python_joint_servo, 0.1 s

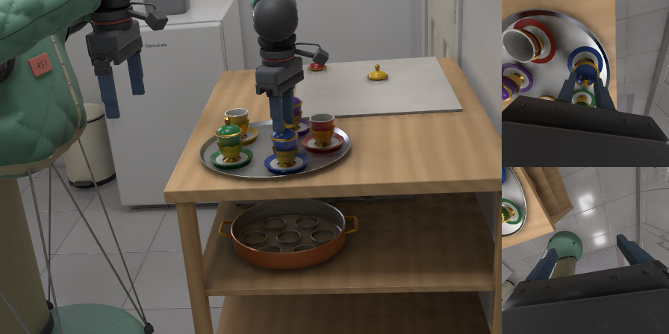R joints 106 82 -82 130 -73 107 -129, 513 -431 243, 0 0 -100, 0 -100 0, 110. L joints 111 8 -110 92 111 -73 57, 730 -180 103, 0 0 -100, -34 -94 0, 34. Torso joints 577. Base. Camera 972 -1500 594, -21 89 -40, 98 19 -9
right.servo_j([1.852, 1.429, -1.427, 2.273, -1.269, 1.863, -2.251])
right.gripper.move(0.110)
left.servo_j([1.935, 0.148, -1.919, 1.611, 1.929, -1.277, 1.003])
left.gripper.move(0.034)
torso.move(0.577)
base.move(0.000, 0.000, 0.000)

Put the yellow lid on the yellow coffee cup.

right.servo_j([1.852, 1.430, -1.427, 2.274, -1.270, 1.863, -2.251])
left.servo_j([1.958, 0.154, -1.915, 1.612, 1.950, -1.288, 0.992])
